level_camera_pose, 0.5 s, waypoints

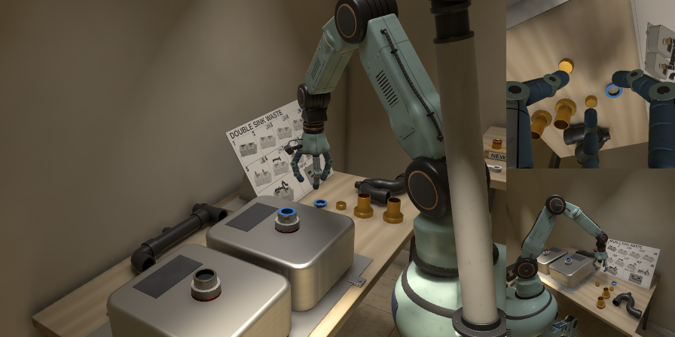R 147 595 1309, -1 100 -1, -7 1 100, 58, tips 0 -37 147, 32 19 146, -32 19 146. Base. Camera 725, -2 39 92, 100 5 0
R537649577499600499493501600058t500500500i500500500m500500500 B500500500

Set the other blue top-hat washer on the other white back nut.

R545669601500600500467500594058
